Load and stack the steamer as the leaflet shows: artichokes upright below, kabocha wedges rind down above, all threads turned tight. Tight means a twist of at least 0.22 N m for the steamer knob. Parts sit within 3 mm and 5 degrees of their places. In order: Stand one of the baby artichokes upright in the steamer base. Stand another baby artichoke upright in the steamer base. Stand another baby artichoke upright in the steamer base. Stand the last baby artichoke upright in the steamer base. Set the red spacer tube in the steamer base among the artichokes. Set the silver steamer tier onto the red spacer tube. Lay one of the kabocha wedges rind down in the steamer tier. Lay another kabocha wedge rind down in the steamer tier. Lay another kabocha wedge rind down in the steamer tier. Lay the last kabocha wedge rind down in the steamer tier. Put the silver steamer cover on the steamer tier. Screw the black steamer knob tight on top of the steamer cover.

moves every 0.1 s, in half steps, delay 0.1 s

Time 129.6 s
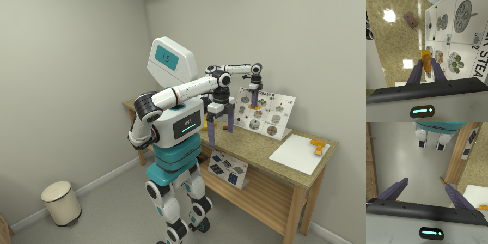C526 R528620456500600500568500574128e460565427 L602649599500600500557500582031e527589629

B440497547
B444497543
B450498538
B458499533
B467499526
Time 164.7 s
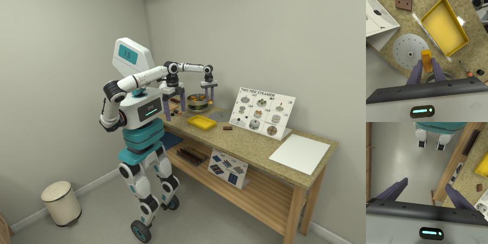C526 R476620518500600500558500582128e413566479 L537659659500600500402500482031e466588685

B482500506
B490500504
hold
hold
hold
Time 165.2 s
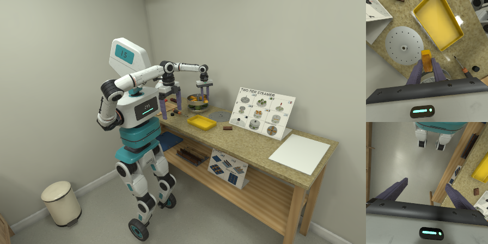C526 R473620522500600500557500582128e410566482 L532659663500600500402500481031e461588689

hold
hold
hold
hold
L488490514500490500500
L477480537500476500500
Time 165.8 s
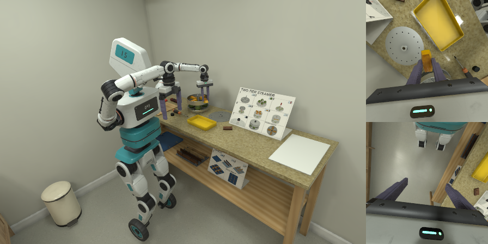C526 R473620522500600500557500582128e410566482 L531659663500600500402500480031e459588689

L480474570500466500500
L488476598500458502500
L495484612500454502500
L495492612502456500500
L496498590502466500500
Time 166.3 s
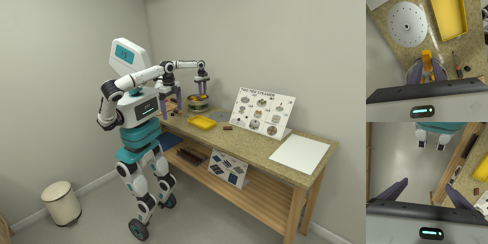C526 R473620522500600500557500582128e410566482 L527653687500600499416499446031e452585689

L497502562502476500500
L499502532502488500500
hold
L500500500502500500500
hold
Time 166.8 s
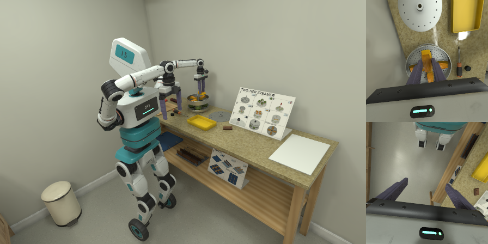C526 R473620522500600500557500582128e410566482 L527653699500600500425500434031e452586689

L500504500
L502526500
L502552500
L502570502
L500572502
